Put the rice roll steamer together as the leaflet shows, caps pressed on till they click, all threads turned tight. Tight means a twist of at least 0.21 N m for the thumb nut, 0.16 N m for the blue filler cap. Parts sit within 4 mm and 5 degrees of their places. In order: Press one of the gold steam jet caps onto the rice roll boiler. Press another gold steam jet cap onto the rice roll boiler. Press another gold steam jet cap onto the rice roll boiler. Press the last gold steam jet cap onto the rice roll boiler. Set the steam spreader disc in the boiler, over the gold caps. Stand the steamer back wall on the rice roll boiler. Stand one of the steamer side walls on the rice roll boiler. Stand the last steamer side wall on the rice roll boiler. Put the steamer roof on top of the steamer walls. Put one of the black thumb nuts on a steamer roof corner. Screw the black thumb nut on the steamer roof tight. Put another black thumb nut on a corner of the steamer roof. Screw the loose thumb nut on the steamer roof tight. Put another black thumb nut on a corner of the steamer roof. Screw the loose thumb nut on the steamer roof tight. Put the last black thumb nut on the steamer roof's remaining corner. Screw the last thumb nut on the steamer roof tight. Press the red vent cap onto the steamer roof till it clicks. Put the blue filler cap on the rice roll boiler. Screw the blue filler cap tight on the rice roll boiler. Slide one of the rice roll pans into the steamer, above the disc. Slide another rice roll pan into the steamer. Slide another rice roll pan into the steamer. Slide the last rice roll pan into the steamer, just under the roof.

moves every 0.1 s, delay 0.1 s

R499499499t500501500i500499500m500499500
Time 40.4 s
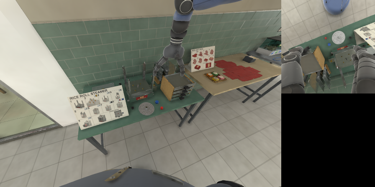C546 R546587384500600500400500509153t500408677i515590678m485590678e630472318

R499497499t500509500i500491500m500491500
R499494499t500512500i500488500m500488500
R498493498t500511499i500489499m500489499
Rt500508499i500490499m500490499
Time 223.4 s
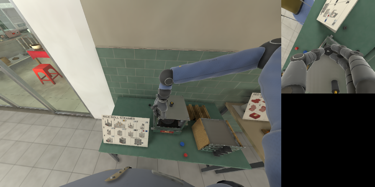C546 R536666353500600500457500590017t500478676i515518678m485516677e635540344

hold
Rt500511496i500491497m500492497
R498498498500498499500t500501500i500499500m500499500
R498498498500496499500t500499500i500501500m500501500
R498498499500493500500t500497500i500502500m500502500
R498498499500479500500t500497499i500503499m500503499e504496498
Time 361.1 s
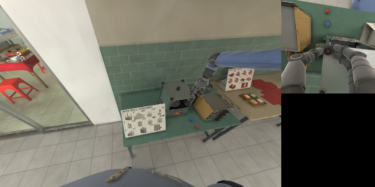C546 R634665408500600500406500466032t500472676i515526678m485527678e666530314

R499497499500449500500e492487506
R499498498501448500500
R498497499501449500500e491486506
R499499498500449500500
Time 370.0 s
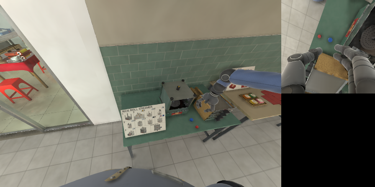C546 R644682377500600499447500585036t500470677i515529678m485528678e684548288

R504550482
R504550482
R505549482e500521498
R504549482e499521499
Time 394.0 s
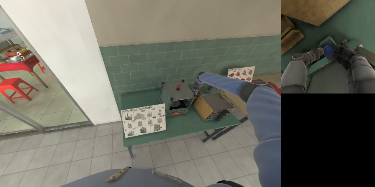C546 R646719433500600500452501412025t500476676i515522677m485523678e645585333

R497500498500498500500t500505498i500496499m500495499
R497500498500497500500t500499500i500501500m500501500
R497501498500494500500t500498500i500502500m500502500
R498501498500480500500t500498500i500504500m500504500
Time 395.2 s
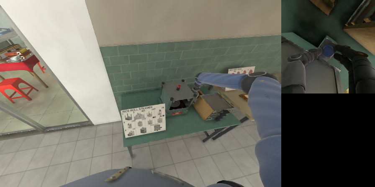C546 R645720432500600500573500432037t500470677i515529678m485529678e643574338

Ri500501501
hold
hold
Rt500505500i500495500m500495500
Ri500494500
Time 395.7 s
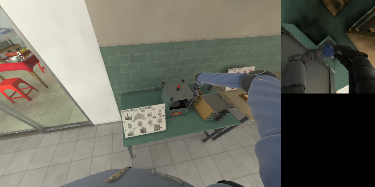C546 R646720432500600500581500442038t500469677i515530678m485529678e642572339

Rt500505500i500494500m500495500
Rt500499500i500494500m500495500
Ri500494500m500495500
Ri500499500m500495500
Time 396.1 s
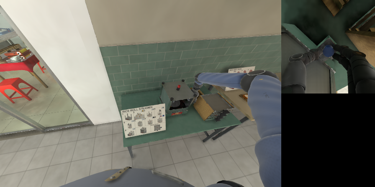C546 R645720432500600500581500442030t500472677i515524679m485524678e642572339

Rt500507498i500497498m500498499
Rt500516495i500491496m500493497
Rt500518494i500488496m500490496
hold
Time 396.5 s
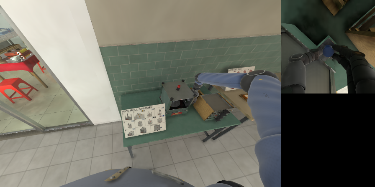C546 R645720432500600500581500442026t500473676i515522678m485522678e642572339

R499497499500510500500t500515495
R499497499500528500500
R499498499500544500500i500488496
R499497499500552500500t500516495i500487496m500488496
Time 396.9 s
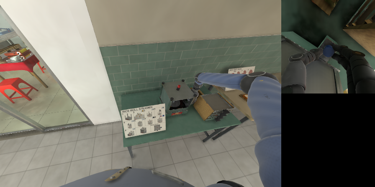C546 R645720432500600500563500423026t500474676i515522678m485522678e642574338

R499497499500555500500t500518494i500486495m500487495
R499497499500556500500t500520492i500484494m500485494
R499497499500552500500t500521492i500483494m500484494
R498497499500546500500
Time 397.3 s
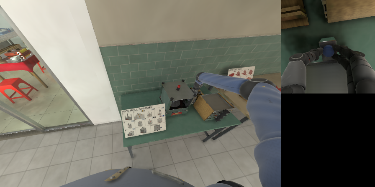C546 R645720432500600500489500401025t500474676i515522678m485522678e644581334

R498497499500533500500
R498497498500516500500
Rt500518493i500485495m500486495
Rt500520493i500484495
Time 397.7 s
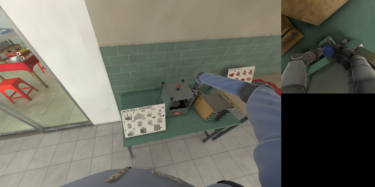C546 R645720432500600500452500413025t500474676i515522678m485521678e645585333

Rt500521492i500484494m500485494
Rt500511496i500492497m500492497
R499497499500498500500t500500499i500499500m500500501
R499497499500497500500t500499500i500502500m500502500
R499497499500496500500t500498500i500503500m500503500
R499497498500487500500t500497500i500503499m500504499
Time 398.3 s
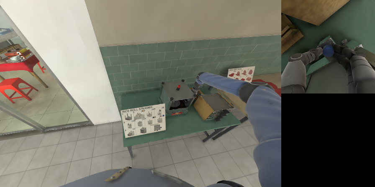C546 R646720432500600500454500411029t500472677i515524678m485523678e645585333

R499498498500471500500t500496500i500503500m500504500
R499498499500457499500
R499498498500450499500t500500499i500504500m500503500
R499497499500446500500t500501500i500503500
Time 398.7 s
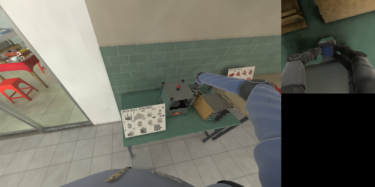C546 R645720432500600500498500400037t500468677i515527678m485527678e644583334

R499498498500445500500m500502500
R498498499501449500500
R499498498501456500500
R499498498500469500500
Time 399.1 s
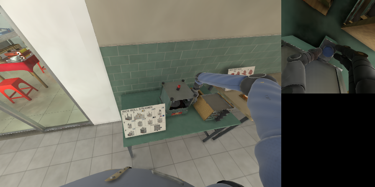C546 R646720432500600500568500427038t500469676i515529678m485529678e643576337

R499498498500485500500
hold
hold
hold
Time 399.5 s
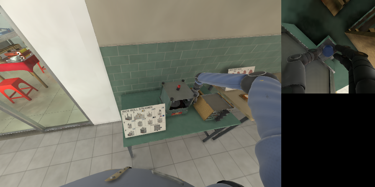C546 R646720432500600500582500442038t500469677i515529678m485529678e643574338

Rt500505500i500495500m500495500
hold
Rt500501500i500495500
Rt500499500i500495500m500495500
Ri500495500m500495500
Ri500495500
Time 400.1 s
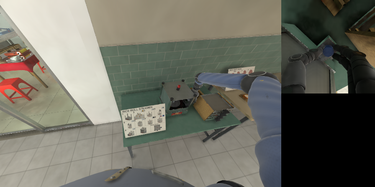C546 R646720432500600500582500442031t500471677i515524678m485524678e643574338

Rt500502500i500499500m500500499
Rt500510497i500495498m500495498
Rt500518494i500489496m500489496
Rt500523492i500484494m500485495
R499498499500510500500t500521492i500484494m500485495
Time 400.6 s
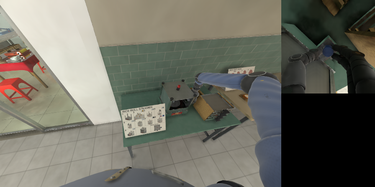C546 R646720432500600500582500442027t500472676i515521678m485521677e642574338

R499497499500529500500t500521492i500483494m500485495
R499497499500544500500m500484495
R499497499500552500500
R499497499500555500500
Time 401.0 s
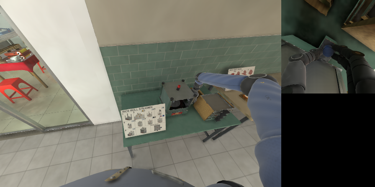C546 R646720432500600500556500417025t500473676i515521678m485521677e643577336

R499497499500556500500e495518500
R499497499500552500500
R499497499500546500500
R499497499500533500500
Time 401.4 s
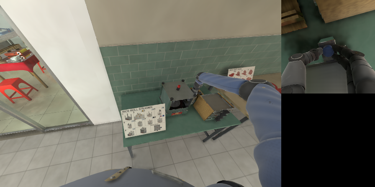C546 R645720432500600500480500402025t500473676i515521678m485521678e644583334

R499497499500515500500
hold
R499497499500500499500
hold
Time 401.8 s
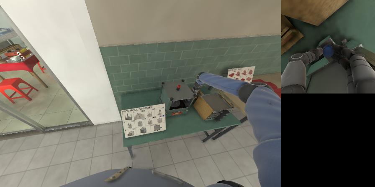C546 R646720432500600500452500412025t500474676i515521678m485521678e644586333

hold
R499497499501499500500t500510496i500491497m500492497
R498497499501498500500t500499500i500499500m500499500
R498497499500497500500t500499500i500501500m500501500
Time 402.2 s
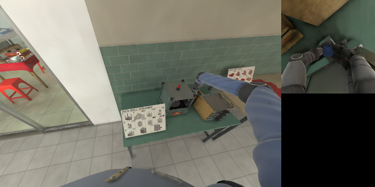C546 R646720432500600500452500412025t500473676i515521678m485521678e645586333

R499497499500494500500t500498500i500503500m500503500
R499498499500480500500t500497500i500504500m500504500
R499498498500464500500t500497500m500504500
R498498499501452500500i500503500m500504500
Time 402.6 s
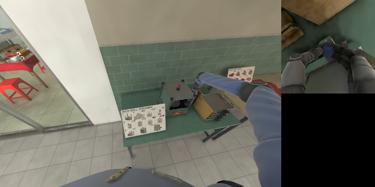C546 R646720432500600500465500406032t500470676i515525678m485524678e644585334

R499498498501448500500t500501500i500504500m500504500
R499497498501446499500t500501500
R499498498500447499500m500502500
R499498499500452500500
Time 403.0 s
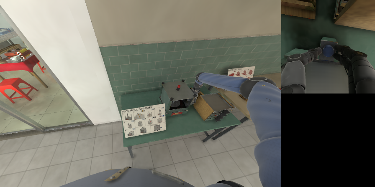C546 R645720432500600500537500407037t500469677i515529679m485528678e644579335

R498498499500460500500
R499498498500477500500
R499498498500492500500
hold
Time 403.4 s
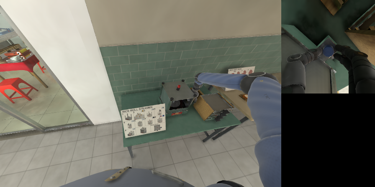C546 R645720432500600500581500441038t500469677i515529679m485529678e642574338

hold
Rt500504500i500495500m500496500
Rt500505500i500494500m500495500
Rt500505500i500494499m500495500
Rt500499500i500494500m500495500
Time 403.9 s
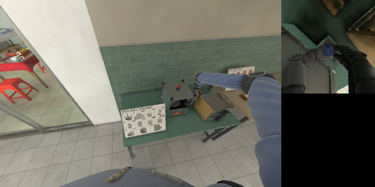C546 R645720432500600500581500442032t500472677i515526679m485527678e642574338

Rt500499500i500499500m500495500
Rm500495500
Rt500504499i500496499m500498499
Rt500512496i500490497m500493497
R499498499500503500500t500517495i500486496m500489496
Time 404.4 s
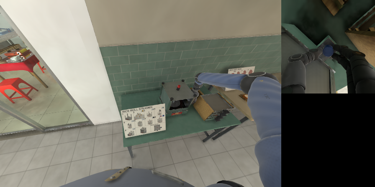C546 R645720432500600500581500442028t500472677i515523679m485522678e642574338

R499498499500519500500
R499497499500536500500t500515495i500488496
R499497499500548500500t500515494i500487495m500488496e497517499
R499498499500554500500t500518493i500485494m500487495
